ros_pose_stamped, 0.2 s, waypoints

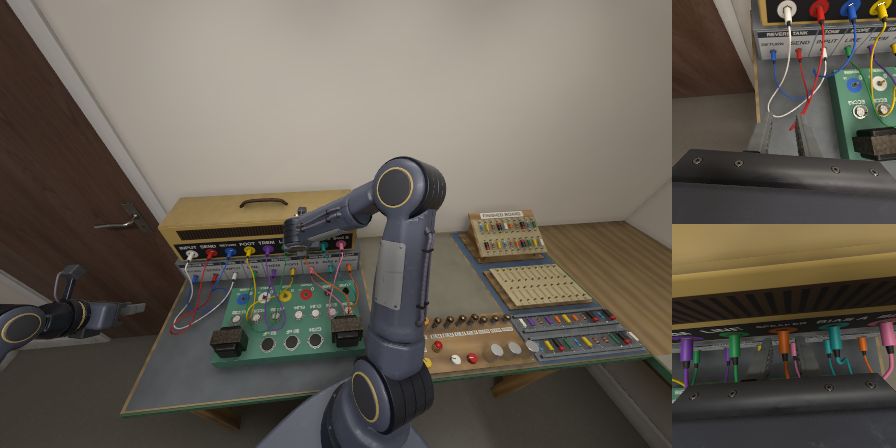R 521 -316 178, 45 -31 -84, -57 -82 0, 28. L 593 156 224, 42 -41 -81, -70 -71 0, 28. Base. Head -40 41. Camera 39 -54 760, 58 -48 -66, -64 -77 0
right_pose: {position: {x: 0.5213, y: -0.3159, z: 0.1781}, orientation: {x: 0.915, y: -0.287, z: 0.271, w: 0.084}}
right_gripper: {position: 0.0276}
left_pose: {position: {x: 0.5932, y: 0.1562, z: 0.2244}, orientation: {x: 0.880, y: -0.360, z: 0.286, w: 0.117}}
left_gripper: {position: 0.0277}
base: {forward: 0.0000, left: 0.0000, turn_left: 0.000}
head: {pan: -0.698, tilt: 0.715}

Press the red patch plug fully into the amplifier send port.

right_pose: {position: {x: 0.4768, y: -0.2739, z: 0.2261}, orientation: {x: 0.916, y: -0.287, z: 0.266, w: 0.082}}
left_pose: {position: {x: 0.5924, y: 0.1570, z: 0.2245}, orientation: {x: 0.881, y: -0.358, z: 0.286, w: 0.116}}
base: {forward: 0.0003, left: -0.0001, turn_left: 0.000}
